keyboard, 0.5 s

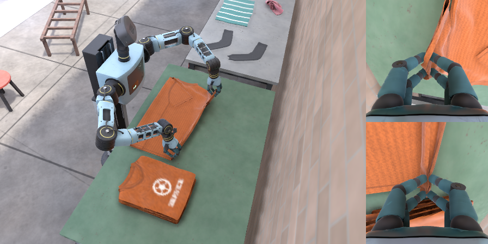R 8 1316 870, 25 96 -10, 90 -27 -33, 0, tips 19 -6 130, 19 10 130, -19 7 128, -19 -8 128. L 261 1231 1290, 18 98 -6, -92 19 35, 0, tips 20 7 131, 19 -6 132, -19 -4 132, -19 12 131. Base. Camera 1366, 3 76 64, 100 -4 0

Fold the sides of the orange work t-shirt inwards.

R> a5 r1 w2 l1 x1 L> a11 r7 w5 l1
